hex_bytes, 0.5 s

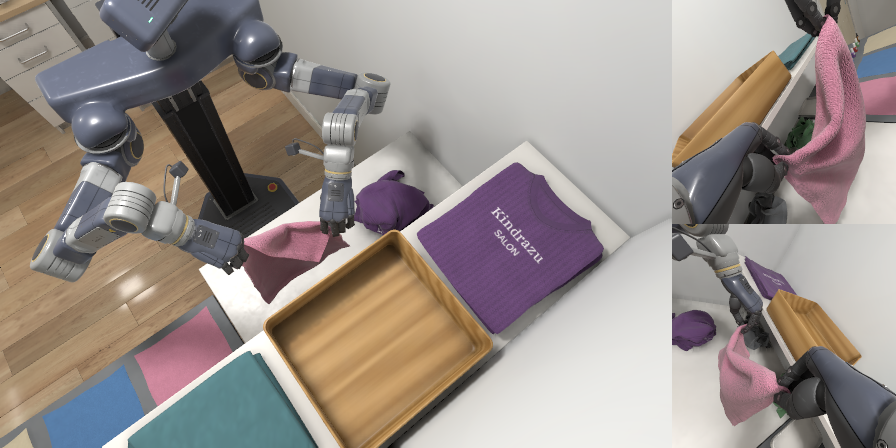R -210 816 264, 10 99 0, 96 -10 -25, 0, tips 15 39 124, 22 50 126, 3 48 126, -12 47 122, -28 49 109. L -18 911 359, -1 99 -17, 7 17 98, 0, tips 12 -51 119, 23 -58 126, 0 -54 126, -12 -48 121, -28 -50 109. Base. Camera 1286, 0 93 37, 100 0 0

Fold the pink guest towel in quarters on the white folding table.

81381E7A58207917DBFFF8008008008008008008008008008008008008008008008637EA8EA7FD81988BFFF800800800800800800800800800800800800800800800800800800
